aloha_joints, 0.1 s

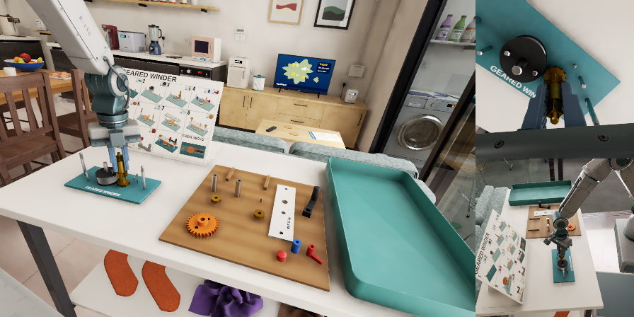R joints -27 30 -7 117 6 33 -39, 476 162 70, 0 0 -100, 82 -58 0, 16. Torso joints 525. Camera 100 -329 406, 82 33 -46, 42 -90 10
[-0.469, 0.528, -0.120, 2.037, 0.113, 0.583, -0.687, 0.14, 0.525]

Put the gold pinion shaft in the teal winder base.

[-0.469, 0.530, -0.119, 2.037, 0.113, 0.581, -0.687, 0.23, 0.525]
